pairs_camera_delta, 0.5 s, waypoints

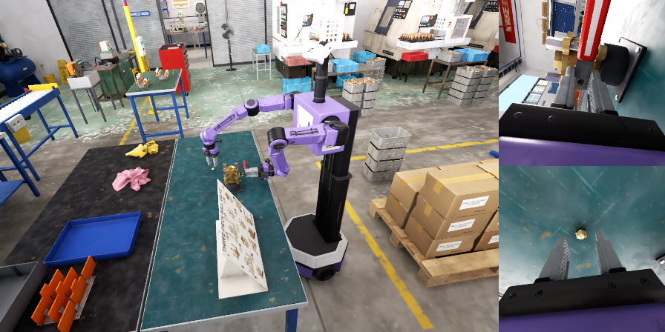R -240 -16 1725, 6 83 55, 87 22 -43, 40. L -11 41 1547, -100 9 -4, 6 83 55, 22. Base. Camera 982, -6 -83 -55

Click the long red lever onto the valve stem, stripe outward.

R: position x=+0 y=+0 z=+0 | L: position x=-17 y=+3 z=-2 rotation rx=+0.0 ry=+0.7 rz=+0.6 grip=-22
